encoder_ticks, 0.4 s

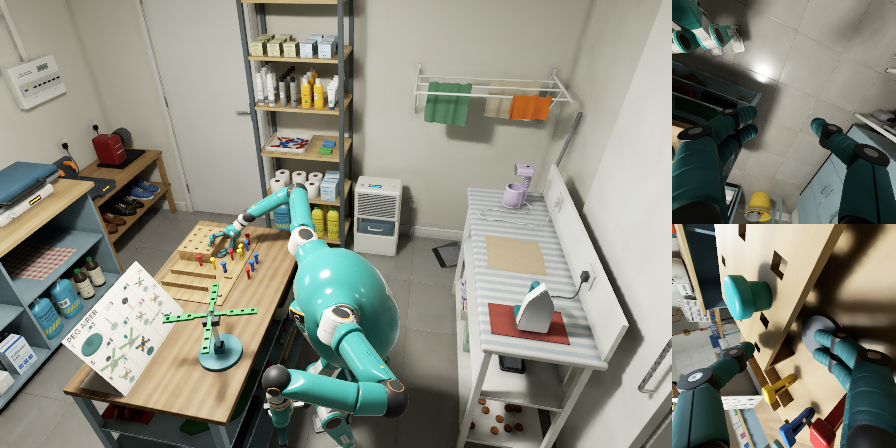R joints 125 128 -141 90 -10 23 -83, 425 -649 880, 78 8 -63, -62 -7 -78, 65, tips 0 -42 146, 12 40 147, -12 41 147. L joints 133 129 -93 123 -72 104 103, 295 466 1041, 1 1 -100, 16 99 1, 59, tips 0 39 145, 12 -37 146, -12 -37 146. Torso joints 424. Base. Camera 322 1119 2201, -23 -78 -58, -96 29 -2
3465,3501,447,3069,1929,2308,1105,65,0,-42,146,12,40,147,-12,41,147,3561,3517,993,3449,1232,3232,3223,59,0,39,145,12,-37,146,-12,-37,146,424,0,0,2048

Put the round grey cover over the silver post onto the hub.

3454,3539,454,3061,1921,2343,1084,73,0,-42,146,12,48,147,-12,48,147,3561,3516,994,3449,1233,3233,3225,60,0,39,145,12,-38,146,-12,-38,146,424,0,0,2048
